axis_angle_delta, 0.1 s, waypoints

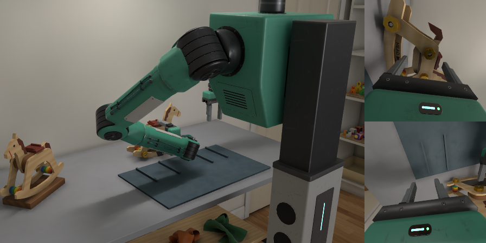R 491 -223 161, 1 1 -100, 9 100 1, 49. L 585 3 107, 100 -9 -1, 1 0 100, 95. Base. Camera -684 951 673, 73 -61 -31, -64 -77 2

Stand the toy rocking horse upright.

right position: 0.0 0.0 0.0; rotation: 0.30 0.95 0.00 0.5; gripper: 4.8
left position: -3.4 0.3 2.0; rotation: -0.60 0.79 0.14 0.7
base: 0.0 0.0 0.0
